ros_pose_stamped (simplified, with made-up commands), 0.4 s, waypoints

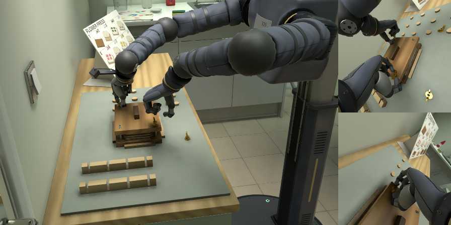R 594 -91 72, 0 0 -100, 19 -98 0, 9, tips 12 30 106, 18 64 108, 7 44 66, -10 40 59, -21 40 53. L 471 79 98, -1 0 -100, -79 62 1, 10, tips 21 -29 106, 18 -66 108, 6 -43 71, -10 -40 62, -21 -40 56. Base. Camera 593 1087 635, -13 -88 -46, -99 17 -3
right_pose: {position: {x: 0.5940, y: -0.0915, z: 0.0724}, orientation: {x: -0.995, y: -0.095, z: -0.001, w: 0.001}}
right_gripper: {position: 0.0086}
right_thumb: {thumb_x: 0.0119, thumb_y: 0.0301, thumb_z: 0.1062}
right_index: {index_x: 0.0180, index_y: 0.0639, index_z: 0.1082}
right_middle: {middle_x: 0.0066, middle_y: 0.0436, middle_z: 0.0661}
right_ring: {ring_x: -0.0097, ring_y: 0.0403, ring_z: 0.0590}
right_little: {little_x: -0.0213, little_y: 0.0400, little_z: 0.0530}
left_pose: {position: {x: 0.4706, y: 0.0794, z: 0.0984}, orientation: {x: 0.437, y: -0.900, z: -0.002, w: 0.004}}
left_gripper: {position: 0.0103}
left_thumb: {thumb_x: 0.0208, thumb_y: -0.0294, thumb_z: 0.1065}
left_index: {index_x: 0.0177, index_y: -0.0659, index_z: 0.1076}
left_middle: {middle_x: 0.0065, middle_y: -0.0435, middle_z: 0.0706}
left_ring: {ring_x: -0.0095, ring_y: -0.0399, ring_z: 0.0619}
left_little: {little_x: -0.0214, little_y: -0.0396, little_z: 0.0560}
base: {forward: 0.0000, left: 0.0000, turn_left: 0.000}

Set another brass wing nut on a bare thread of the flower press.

right_pose: {position: {x: 0.5950, y: -0.0913, z: 0.0718}, orientation: {x: -0.996, y: -0.092, z: -0.001, w: 0.001}}
right_gripper: {position: 0.0053}
right_thumb: {thumb_x: 0.0180, thumb_y: 0.0321, thumb_z: 0.1052}
right_index: {index_x: 0.0180, index_y: 0.0620, index_z: 0.1071}
right_middle: {middle_x: 0.0066, middle_y: 0.0446, middle_z: 0.0662}
right_ring: {ring_x: -0.0097, ring_y: 0.0419, ring_z: 0.0591}
right_little: {little_x: -0.0213, little_y: 0.0412, little_z: 0.0534}
left_pose: {position: {x: 0.3995, y: 0.0877, z: 0.0584}, orientation: {x: 0.612, y: -0.791, z: -0.002, w: 0.002}}
left_gripper: {position: 0.0115}
left_thumb: {thumb_x: 0.0183, thumb_y: -0.0278, thumb_z: 0.1065}
left_index: {index_x: 0.0176, index_y: -0.0662, index_z: 0.1075}
left_middle: {middle_x: 0.0065, middle_y: -0.0435, middle_z: 0.0736}
left_ring: {ring_x: -0.0095, ring_y: -0.0399, ring_z: 0.0650}
left_little: {little_x: -0.0214, little_y: -0.0396, little_z: 0.0580}
